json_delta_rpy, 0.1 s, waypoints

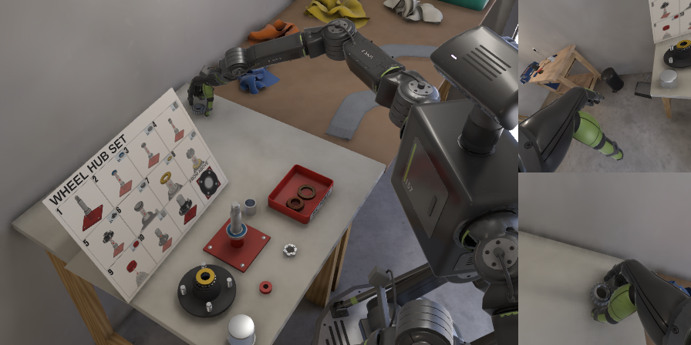R 530 -621 15, 25 19 -95, 58 -81 -1, 39, tips 15 10 124, 15 84 126, 7 43 74, -9 40 66, -21 39 59. L 400 360 225, 0 0 -100, -100 0 0, 96, tips 15 12 123, 21 -106 124, 4 -106 125, -13 -107 122, -28 -104 102. Base. Camera 539 612 989, -11 -68 -72, -99 16 0

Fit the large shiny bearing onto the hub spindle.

{"right": {"position": {"x": -0.3, "y": -0.2, "z": -1.1}, "rotation": {"roll": 0.0, "pitch": 0.1, "yaw": 0.0}, "grip": 0.27, "thumb": {"thumb_x": 1.0, "thumb_y": 11.0, "thumb_z": -0.5}, "index": {"index_x": 1.0, "index_y": -11.6, "index_z": -0.5}, "middle": {"middle_x": 0.0, "middle_y": 0.0, "middle_z": -3.0}, "ring": {"ring_x": -0.5, "ring_y": 0.0, "ring_z": -2.5}, "little": {"little_x": 0.0, "little_y": 0.0, "little_z": -2.0}}, "left": {"position": {"x": -0.3, "y": 0.3, "z": 0.0}}, "base": {"forward": 0.0, "left": 0.2, "turn_left": 0.0}}
